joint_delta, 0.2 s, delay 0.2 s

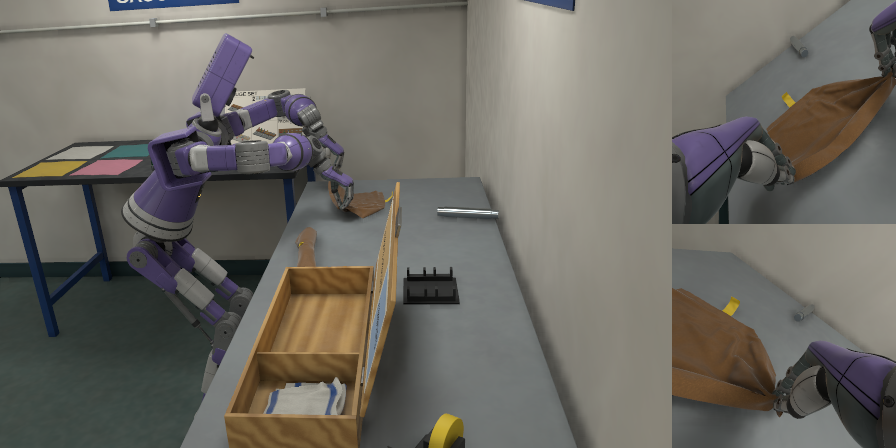R joints 131 36 -105 108 -120 70 -100, 561 -81 921, -4 0 -100, 100 0 -4, 0, tips 16 41 125, 23 52 126, 5 49 126, -13 47 122. L joints 136 55 -100 120 74 -77 67, 496 170 960, -18 0 -98, -98 0 18, 0, tips 16 -44 125, 22 -50 126, 7 -47 126, -13 -47 122. Torso joints 366. Base. Camera 795 -2041 1628, -12 92 -37, 99 11 -6

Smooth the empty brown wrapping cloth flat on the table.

R473509485539448499546500t504533483i496480490m500488493 L445526476567428517557500t503467483i496521490m497510494 B500500500
